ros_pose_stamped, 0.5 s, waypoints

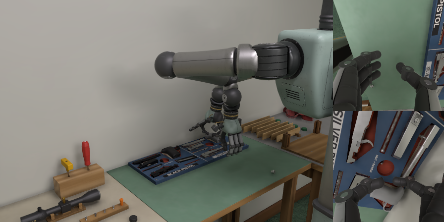R 617 61 65, 12 10 -99, 76 63 16, 14, tips 0 -17 129, 23 102 129, 0 15 130, -23 98 133. L 316 175 135, 0 0 -100, 100 0 0, 29, tips 0 24 145, 23 -23 146, 0 -23 147, -23 -23 147. Base. Camera -702 999 739, 84 -44 -32, -46 -89 0
right_pose: {position: {x: 0.6174, y: 0.0606, z: 0.0654}, orientation: {x: 0.421, y: 0.904, z: 0.072, w: 0.033}}
right_gripper: {position: 0.0139}
right_thumb: {thumb_x: 0.0000, thumb_y: -0.0167, thumb_z: 0.1287}
right_index: {index_x: 0.0230, index_y: 0.1024, index_z: 0.1291}
right_middle: {middle_x: 0.0000, middle_y: 0.0149, middle_z: 0.1302}
right_ring: {ring_x: -0.0230, ring_y: 0.0978, ring_z: 0.1334}
left_pose: {position: {x: 0.3160, y: 0.1752, z: 0.1350}, orientation: {x: 0.705, y: 0.709, z: -0.002, w: 0.001}}
left_gripper: {position: 0.0295}
left_thumb: {thumb_x: 0.0000, thumb_y: 0.0244, thumb_z: 0.1447}
left_index: {index_x: 0.0230, index_y: -0.0232, index_z: 0.1464}
left_middle: {middle_x: 0.0000, middle_y: -0.0227, middle_z: 0.1466}
left_ring: {ring_x: -0.0230, ring_y: -0.0229, ring_z: 0.1465}
base: {forward: 0.0000, left: 0.0000, turn_left: 0.000}

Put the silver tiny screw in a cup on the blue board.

right_pose: {position: {x: 0.5656, y: -0.0193, z: 0.0952}, orientation: {x: 0.422, y: 0.905, z: 0.038, w: 0.015}}
right_gripper: {position: 0.0144}
right_thumb: {thumb_x: 0.0000, thumb_y: -0.0166, thumb_z: 0.1287}
right_index: {index_x: 0.0230, index_y: 0.1015, index_z: 0.1293}
right_middle: {middle_x: 0.0000, middle_y: 0.0150, middle_z: 0.1302}
right_ring: {ring_x: -0.0230, ring_y: 0.1050, ring_z: 0.1265}
left_pose: {position: {x: 0.2884, y: 0.0875, z: 0.1043}, orientation: {x: 0.705, y: 0.709, z: -0.002, w: 0.002}}
left_gripper: {position: 0.0296}
left_thumb: {thumb_x: 0.0000, thumb_y: 0.0249, thumb_z: 0.1449}
left_index: {index_x: 0.0230, index_y: -0.0235, index_z: 0.1465}
left_middle: {middle_x: 0.0000, middle_y: -0.0224, middle_z: 0.1458}
left_ring: {ring_x: -0.0230, ring_y: -0.0231, ring_z: 0.1466}
base: {forward: 0.0002, left: 0.0003, turn_left: -0.001}
